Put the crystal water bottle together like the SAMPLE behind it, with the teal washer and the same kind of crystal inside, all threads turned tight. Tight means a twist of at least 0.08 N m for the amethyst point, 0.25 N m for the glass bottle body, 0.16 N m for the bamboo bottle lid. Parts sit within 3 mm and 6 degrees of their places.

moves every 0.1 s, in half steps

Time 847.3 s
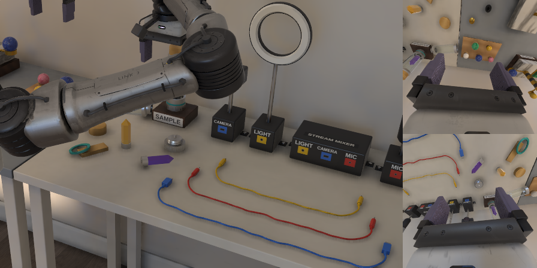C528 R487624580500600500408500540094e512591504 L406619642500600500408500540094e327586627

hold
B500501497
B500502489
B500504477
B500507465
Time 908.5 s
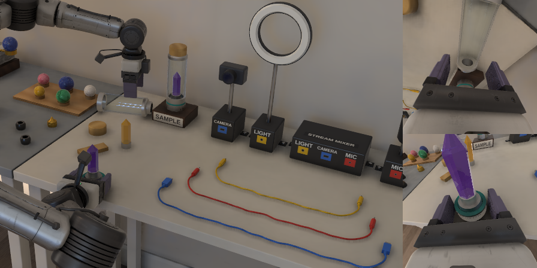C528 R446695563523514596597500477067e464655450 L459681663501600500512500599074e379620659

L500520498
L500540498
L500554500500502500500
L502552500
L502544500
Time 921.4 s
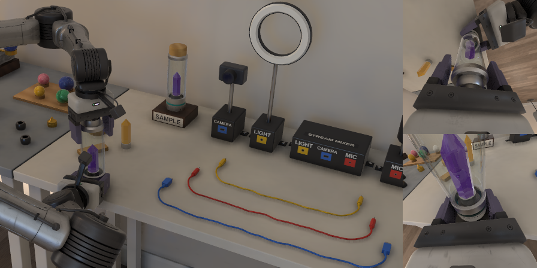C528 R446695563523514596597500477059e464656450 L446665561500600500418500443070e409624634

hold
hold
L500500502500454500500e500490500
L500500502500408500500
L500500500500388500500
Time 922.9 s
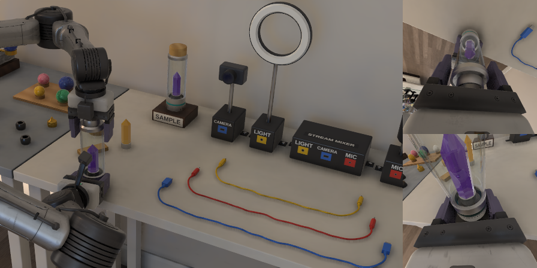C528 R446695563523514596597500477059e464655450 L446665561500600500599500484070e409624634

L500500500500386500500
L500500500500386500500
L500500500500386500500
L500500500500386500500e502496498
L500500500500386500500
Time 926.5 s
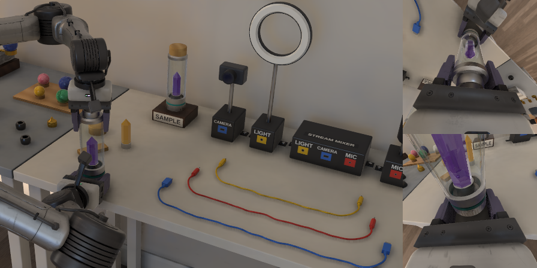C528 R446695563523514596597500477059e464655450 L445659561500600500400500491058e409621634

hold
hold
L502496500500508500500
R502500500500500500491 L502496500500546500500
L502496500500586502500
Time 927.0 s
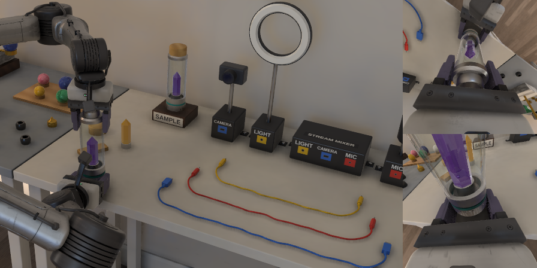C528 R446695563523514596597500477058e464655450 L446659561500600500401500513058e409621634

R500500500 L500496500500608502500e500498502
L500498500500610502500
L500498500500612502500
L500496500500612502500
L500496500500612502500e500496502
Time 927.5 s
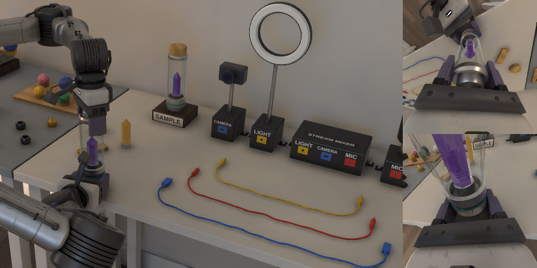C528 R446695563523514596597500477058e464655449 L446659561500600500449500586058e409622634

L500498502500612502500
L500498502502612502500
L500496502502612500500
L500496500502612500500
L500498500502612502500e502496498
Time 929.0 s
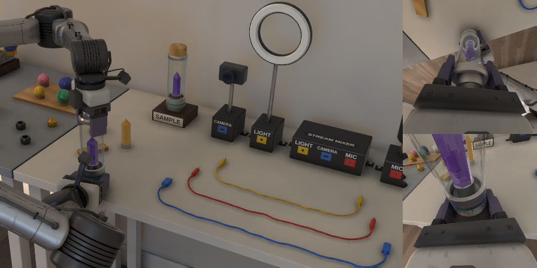C528 R446695563523514596597500477058e464655450 L446660561500600500551500414058e409623634

L500496502500614500500
L502496500500612500500
L502498500500612500500
L500498500500612500500e500498500
L500498500500616500500
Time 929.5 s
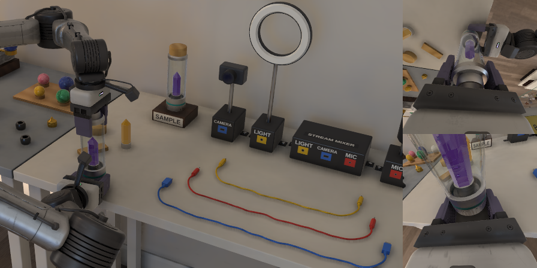C528 R446695563525514596597500475059e463656450 L446660561500600500465500406058e409624634

R498498502 L500496500500610500500
R500498502500496498505 L500496500500572500500
R500498502500496498490 L500498500
hold
hold
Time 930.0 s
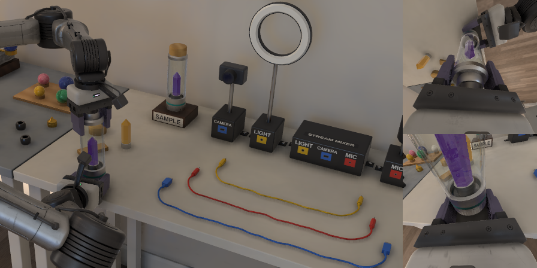C528 R446695563524514596597500476058e463656450 L446660561501600500423501436058e409624634

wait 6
R500496502
hold
hold
hold
R500496500500498500510
R500496500500498500509
hold
hold
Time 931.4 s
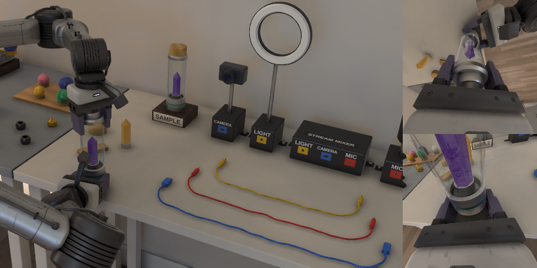C528 R446695563524514596597500476058e464655450 L446659561500600500423501436058e409624634

hold
L502496500500502500500
L502500500
L500508500
L500516502
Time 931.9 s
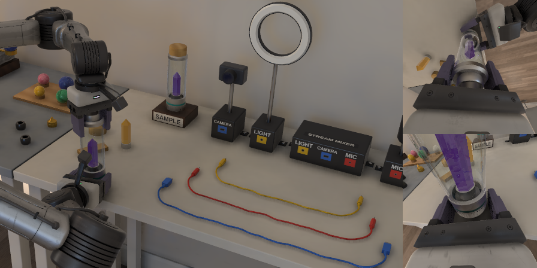C528 R446695563523514596597500477067e464655450 L446661561500600500422500437058e409625634

L500516502
L502512500
L502508500
L500506500
hold
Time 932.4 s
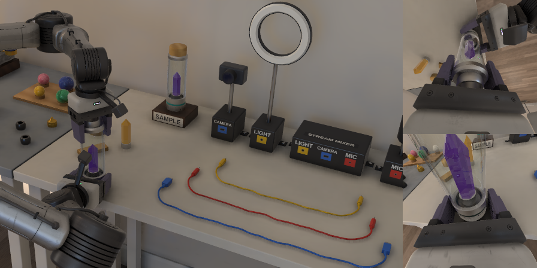C528 R446695563523514596597500477067e464655450 L446665561500600500422500437058e409627634

L500500500
L500500500
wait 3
R500502500
hold
hold
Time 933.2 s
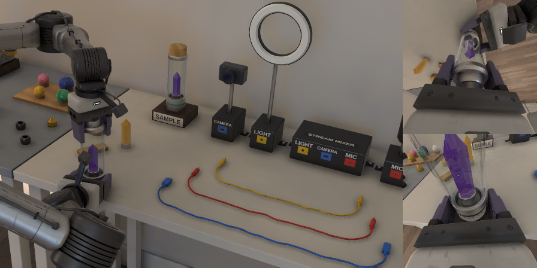C528 R446695563523514596597500477067e464655450 L446665561500600500422500437058e409627634

hold
R500500500500500500488 L500504500500500500512
hold
hold
hold
R500500498500500500494
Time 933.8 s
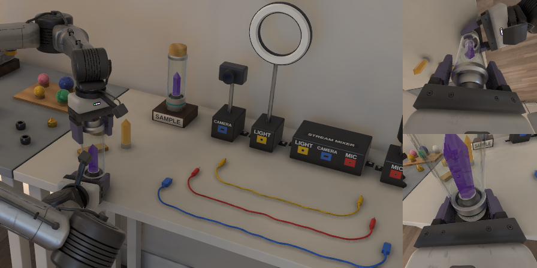C528 R446695563523514596597500477059e464655450 L446665561500600500422500437070e409627634

hold
L500486500
L500464500e502474500
L500438500e504456498
L500416500500498500500
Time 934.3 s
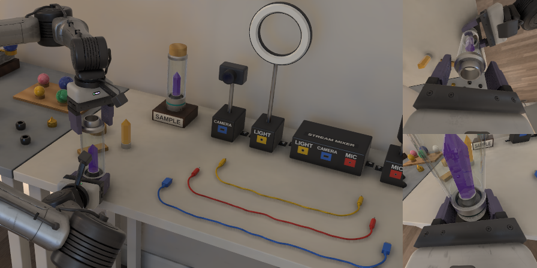C528 R446695563523514596597500477058e464655450 L446656562500600500422500437070e409623634

L498408514500482500497
L495416538500458500500
L491448562500432500500
L490494582500412500500
L488530590500402502500e437506561
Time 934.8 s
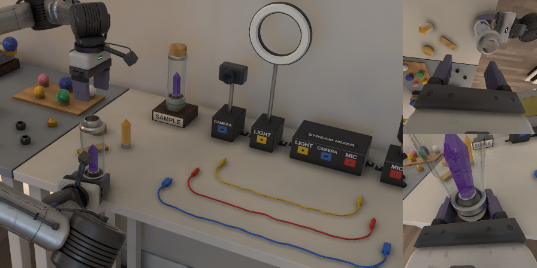C528 R446695563523514596597500477058e464655449 L444644576500600500466500406067e402614641

L488546594500398502500e431514561
Re504494506 L488550594500398500500
L488554592500398500500
L488552592502398500500
L488552592502398500500
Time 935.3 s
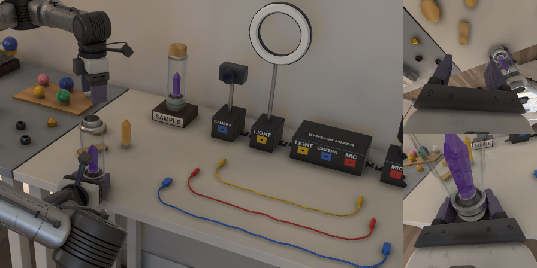C528 R446695563523514596597500477058e464655450 L440657600500600500555500416067e384619656

L488552592500398500500
L488552592500398500500
L490554592500400500500
L490558588502404500500
L492566578502414500500e454520515
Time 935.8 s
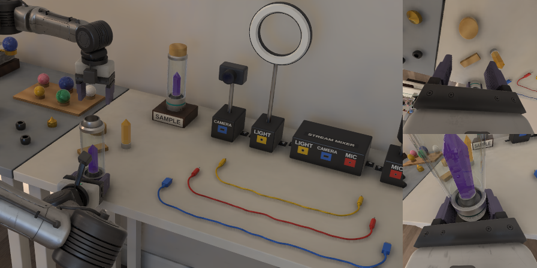C528 R446695563523514596597500477058e464655450 L437672624500600500600500491067e367627663

L491576564500430500500e462520511
L493576544500452498500
L496564522502476498500
L500542506502492500500
hold
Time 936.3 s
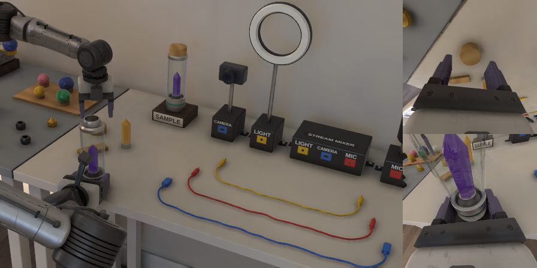C528 R446695563523514596597500477058e464655450 L436687632500600501598500522067e362632664

hold
L500500500
hold
L500512498
L502530496498500500500
L502544496
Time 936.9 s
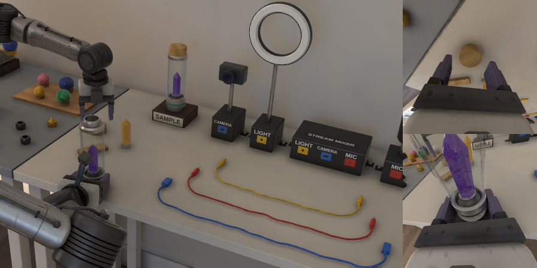C528 R446695563523514596597500477058e464655450 L436690632500600500598500521067e362633664

L502546498
L500538500
L500526502
L500516502
hold
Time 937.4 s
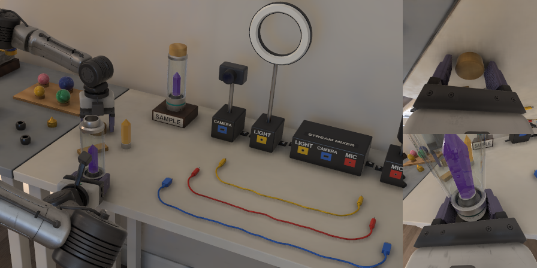C528 R446695563523514596597500477058e464655450 L437699631500600500598500521067e363637663

hold
L500498500500500500460
L500498500500500500460
L500500500500500500460
hold
hold
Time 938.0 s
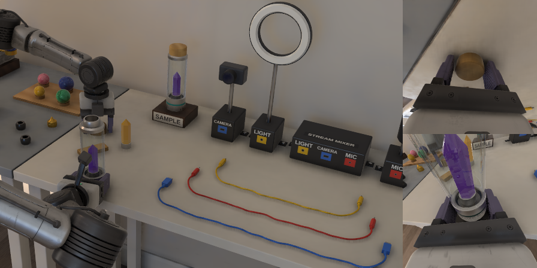C528 R446695563523514596597500477058e464655450 L437699631500600500598500521056e363637663

L500500500500500500460
L500500500500500500460
L500500500500500500490
L500500500500500500490
L500500500500500500490
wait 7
L502476492500490500500
L502450480500476500500
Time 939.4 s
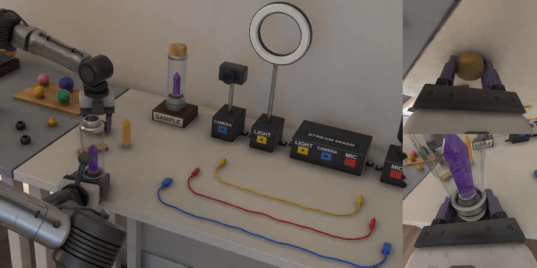C528 R446695563523514596597500477058e464655450 L437698631500600500597500524051e363637663

L505432460500454500500
L507428440500432500500e530476493
L510426426500416500500e542474489
L510428420500408500500
L510432418500406500500
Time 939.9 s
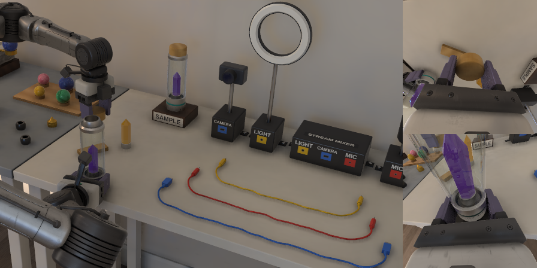C528 R446695563523514596597500477058e464655450 L439677613501600500559499581051e371631661

L510432418500406500500
L510432418498406500500
L510432418498406500500e561472469
L510430420498406500500e561466465
L510432420500404500500e565462459
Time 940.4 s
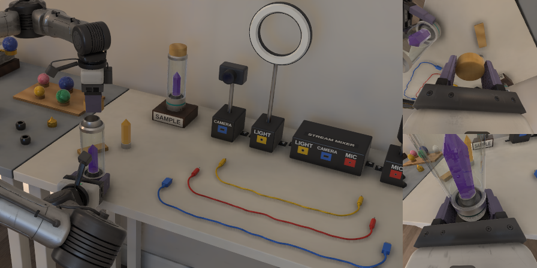C528 R446695563523514596597500477058e464654450 L442659591501600500478500598051e387625654

L510432418500404500500e565462457
L510432418498406502500e563456449
L510430418498406500500e557450449
L508440418500404500500
L508460420500406500500
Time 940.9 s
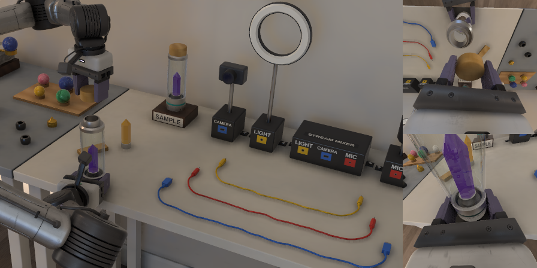C528 R446695563523514596597500477058e464655450 L444642570500600501412500547051e403613640

L510488428498414500500e539466451
L507518452498444500500e521472470
L502534480500476498500e506492492
L500528496e500506502
L500512500500498500500
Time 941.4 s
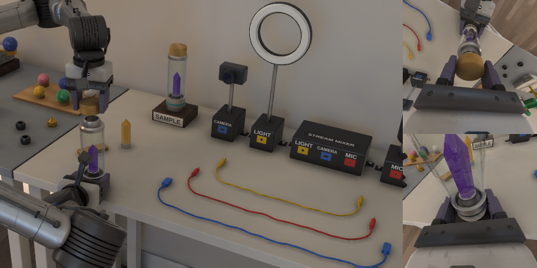C528 R446695563523514596597500477058e464655450 L446647561501600500401501515051e409609634

hold
hold
L500516502
L500528504
L500528504
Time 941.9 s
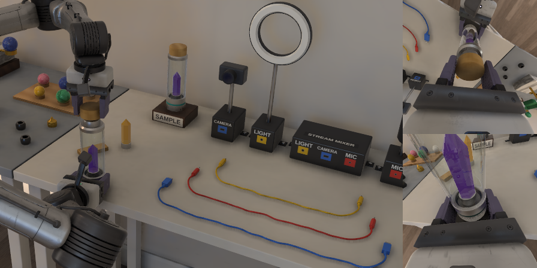C528 R446695563523514596597500477058e464655450 L446650561500600500401500515051e409611634

L500518502
L500512500
L500510500
L502512500
L500512500
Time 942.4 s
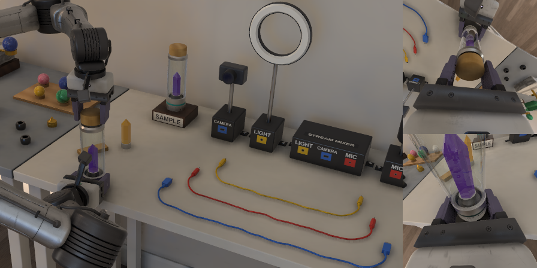C528 R446695563523514596597500477059e464655450 L446653562500600500401500515051e409613634

L500508500
hold
hold
L500504500500544500500
L500504500500588500500
L500504500500608500500
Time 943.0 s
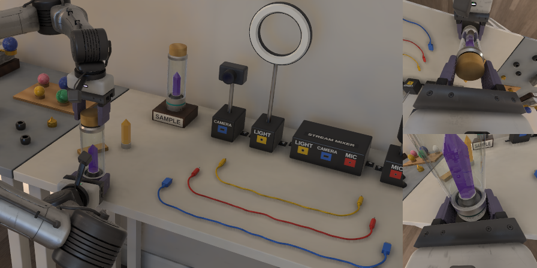C528 R446695563523514596597500477058e464655450 L446654562500600500410500543051e409614634

L500504500500610500500e498506504
L498504502500610500500
L498504502500610500500
L500506500500610500500
L500506500502610502500
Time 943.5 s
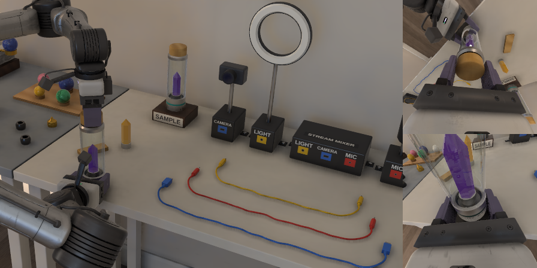C528 R446695563523514596597499477058e464655450 L446654562501600499486501599051e409616634

L500506500502610502500
L498506502500610500500e500506500
L498506502500610500500
L498506502502610500500
L500506502502610500500
